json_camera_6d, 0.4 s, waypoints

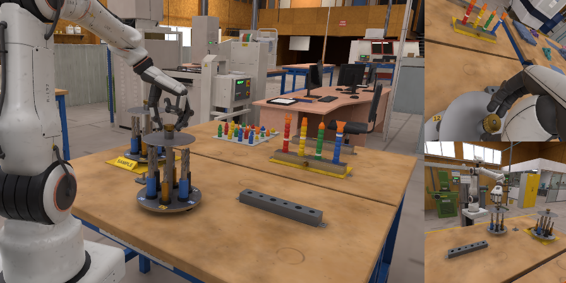R -142 -55 1111, -4 97 26, 97 -3 25, 39, tips 21 37 177, 33 97 178, 9 97 178, -14 57 88, -30 55 81. Base. Camera 539, 3 -96 -28
{"arm": {"position": [-0.142, -0.055, 1.111], "rotation": [-0.252, -0.260, 0.932, 0.967, -0.028, 0.253], "gripper": 0.039, "thumb": [0.021, 0.037, 0.177], "index": [0.033, 0.097, 0.178], "middle": [0.009, 0.097, 0.178], "ring": [-0.014, 0.057, 0.088], "little": [-0.030, 0.055, 0.081]}, "base": [0.000, 0.000, 0.000]}

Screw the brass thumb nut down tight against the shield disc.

{"arm": {"position": [-0.142, -0.056, 1.109], "rotation": [-0.758, -0.200, 0.621, 0.651, -0.179, 0.737], "gripper": 0.039, "thumb": [0.021, 0.037, 0.177], "index": [0.034, 0.097, 0.178], "middle": [0.009, 0.097, 0.178], "ring": [-0.014, 0.057, 0.092], "little": [-0.029, 0.055, 0.083]}, "base": [0.000, 0.000, 0.000]}
